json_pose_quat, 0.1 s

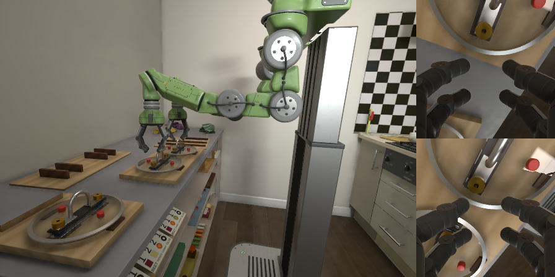R 518 -41 126, 0 0 -100, -85 -53 0, 31, tips 18 -24 147, 18 24 147, -18 24 147, -18 -24 146. L 522 221 135, -2 6 -100, -94 -35 0, 32, tips 18 24 146, 18 -24 146, -18 -24 146, -18 24 147. Base. Camera 161 905 344, 20 -96 -22, -98 -21 3
{"right": {"position": [0.518, -0.041, 0.126], "rotation": [0.001, 0.874, -0.486, -0.001], "gripper": 0.031, "thumb": [0.018, -0.024, 0.147], "index": [0.018, 0.024, 0.147], "middle": [-0.018, 0.024, 0.147], "ring": [-0.018, -0.024, 0.146]}, "left": {"position": [0.522, 0.221, 0.135], "rotation": [0.017, -0.822, 0.569, 0.025], "gripper": 0.032, "thumb": [0.018, 0.024, 0.146], "index": [0.018, -0.024, 0.146], "middle": [-0.018, -0.024, 0.146], "ring": [-0.018, 0.024, 0.147]}, "base": [0.000, 0.000, 0.000]}

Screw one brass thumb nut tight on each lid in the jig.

{"right": {"position": [0.522, -0.041, 0.112], "rotation": [0.001, 0.919, -0.395, 0.000], "gripper": 0.032, "ring": [-0.018, -0.024, 0.147]}, "left": {"position": [0.522, 0.212, 0.133], "rotation": [0.009, -0.866, 0.500, 0.017], "index": [0.018, -0.023, 0.147], "ring": [-0.018, 0.023, 0.147]}}
